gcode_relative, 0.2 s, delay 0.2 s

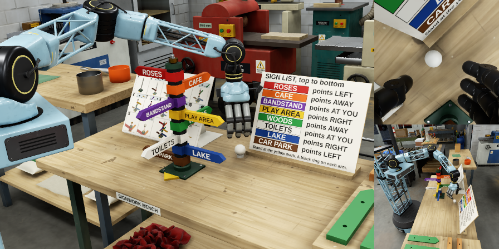R 818 92 124, -2 -1 -100, -45 -89 2, 74, tips 0 -49 176, 30 48 178, 0 48 178, -30 48 178. Base. Camera -79 -1100 711, 47 81 -36, 85 -53 -7

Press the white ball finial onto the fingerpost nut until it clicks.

G91 G1 X2.4 Y-0.1 Z-9.4 A0.0 B0.0 C0.2 S74.4
